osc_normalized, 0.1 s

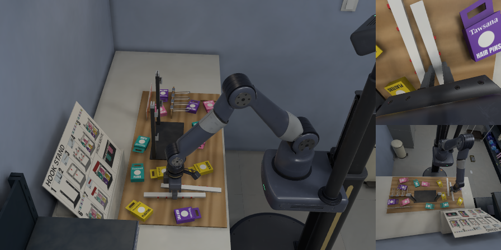R 537 110 23, 0 0 -100, -5 100 0, 21. Base. Camera 498 1147 1277, 0 -76 -65, -100 -2 3

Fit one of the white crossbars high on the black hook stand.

[-0.003, -0.014, 0.099, 0.038, -0.037, -0.028, 0.99, 0.000, 0.000, 0.000]
